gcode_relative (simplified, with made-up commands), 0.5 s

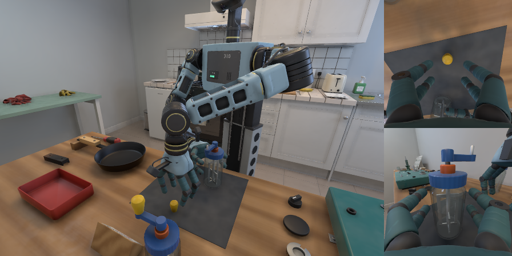R 402 234 75, 26 97 0, 97 -26 0, 75, tips 19 -45 131, 19 45 131, -19 45 131, -19 -45 131. L 559 249 55, 0 0 -100, 17 -98 0, 54, tips 18 35 131, 19 -35 131, -19 -35 131, -19 35 131. Base. Camera 787 578 410, -60 -71 -37, -76 64 1

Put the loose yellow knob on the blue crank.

T1 G91 G1 X0.0 Y0.0 Z0.0 A0.0 B0.0 C0.0 S74.8
T2 G91 G1 X-1.0 Y0.5 Z-19.9 A0.0 B0.0 C0.0 S30.6
T2 M100 (thumb) 0.0 -12.0 0.0
T2 M100 (index) 0.0 12.0 0.0
T2 M100 (middle) 0.0 12.1 0.8
T2 M100 (ring) 0.0 -11.7 0.6
